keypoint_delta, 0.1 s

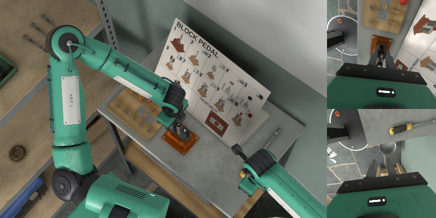R 163 1653 454, -1 100 0, 65 1 76, 29. L -87 1743 710, -4 100 3, 63 0 78, 24. Base. Camera 1857, -6 91 40, 100 7 0

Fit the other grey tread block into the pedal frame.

R500500500 L500504500484500482514500518 B500500500
